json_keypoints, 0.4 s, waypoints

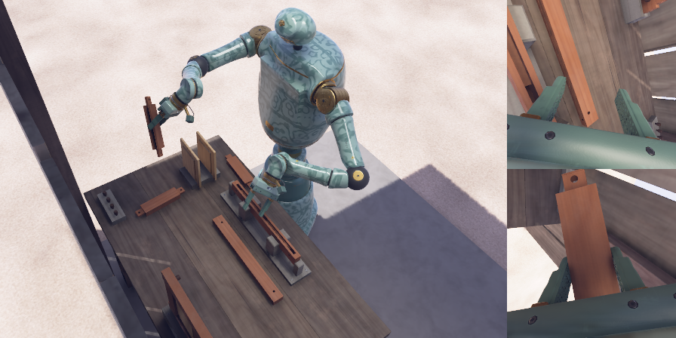R 653 -73 1216, 73 -17 -67, 65 50 58, 50. L 462 335 1000, 69 20 -70, 68 -50 54, 66. Base. Camera 1079 1136 2388, -40 -53 -75, -83 56 4
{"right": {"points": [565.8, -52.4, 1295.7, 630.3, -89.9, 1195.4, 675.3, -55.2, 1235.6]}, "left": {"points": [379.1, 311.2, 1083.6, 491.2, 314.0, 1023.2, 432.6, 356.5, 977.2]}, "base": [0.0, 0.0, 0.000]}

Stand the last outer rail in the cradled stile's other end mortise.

{"right": {"points": [565.7, -52.6, 1296.1, 633.5, -87.5, 1198.8, 672.0, -57.9, 1233.2]}, "left": {"points": [477.9, 321.7, 1060.3, 557.0, 305.6, 961.5, 499.1, 366.8, 943.0]}, "base": [0.1, -0.1, 0.000]}
